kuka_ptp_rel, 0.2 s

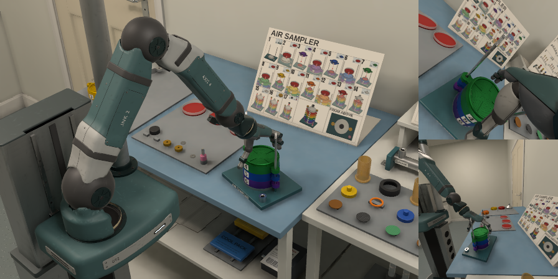R joints -83 28 119 -5 0, 109 532 103, 0 2 -100, 12 99 2, 96, tips 16 -24 116, 21 118 117, 4 118 118. Torso joints 670. Base. Camera 965 -517 1085, -59 58 -56, 73 68 -6

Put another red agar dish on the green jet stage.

PTP_REL {A1 0.07, A2 -4.37, A3 -0.41, A4 4.78, A5 -0.05}
